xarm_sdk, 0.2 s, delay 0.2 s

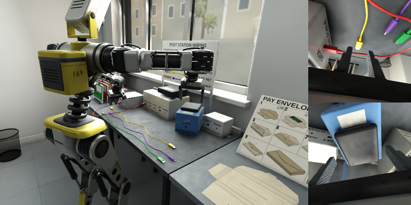R 445 -384 949, 26 3 -97, -11 99 0, 110. L 426 201 821, 18 47 -86, -93 37 0, 33. Base. Camera -534 -700 1248, 82 47 -31, 50 -86 2
right.set_servo_cartesian([445.4, -383.8, 949.2, -179.8, 15.1, -173.9])
right.set_gripper_position(847)
left.set_servo_cartesian([426.0, 201.5, 820.8, 179.7, 30.3, -111.7])
left.set_gripper_position(252)
base.move(0.0, 0.0, 0.0)

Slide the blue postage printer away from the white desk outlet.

right.set_servo_cartesian([456.3, -382.6, 909.3, -179.9, 15.1, -173.9])
left.set_servo_cartesian([426.2, 201.5, 820.9, 179.7, 30.3, -111.7])
base.move(0.0, -0.1, 0.0)
